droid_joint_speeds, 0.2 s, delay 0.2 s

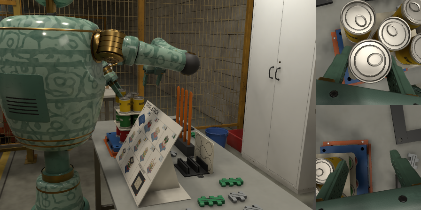R joints 67 57 -61 106 106 -92 -151, 495 -248 306, 29 29 -91, 69 -72 0, 66. L joints 80 12 -91 102 87 -65 -147, 388 -122 260, 12 -55 -83, -98 -20 0, 52. Torso joints 481. Base. Camera -993 -702 563, 94 26 -23, 27 -96 1

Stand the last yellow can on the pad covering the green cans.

[0.00, 0.00, 0.00, 0.00, 0.00, 0.00, 0.00, 0.40, -0.08, 0.00, -0.04, -0.04, -0.10, 0.06, -0.03, 0.63, 0.000, 0.000, 0.000, 0.00]
